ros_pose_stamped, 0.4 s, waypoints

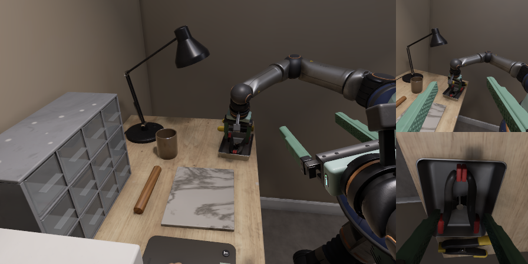R 456 -310 55, 2 -37 -93, 99 -15 8, 70. L 341 187 375, 19 -98 -7, -95 -21 23, 80. Camera 466 581 579, 14 -86 -49, -99 -15 -2
right_pose: {position: {x: 0.4561, y: -0.3104, z: 0.0547}, orientation: {x: 0.750, y: 0.635, z: -0.113, w: 0.148}}
right_gripper: {position: 0.0701}
left_pose: {position: {x: 0.3412, y: 0.1874, z: 0.3752}, orientation: {x: 0.616, y: -0.395, z: 0.473, w: 0.491}}
left_gripper: {position: 0.0800}

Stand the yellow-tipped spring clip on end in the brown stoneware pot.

right_pose: {position: {x: 0.4651, y: -0.3396, z: 0.0753}, orientation: {x: 0.833, y: 0.535, z: -0.071, w: 0.124}}
right_gripper: {position: 0.0461}
left_pose: {position: {x: 0.3413, y: 0.1874, z: 0.3752}, orientation: {x: 0.616, y: -0.395, z: 0.473, w: 0.491}}
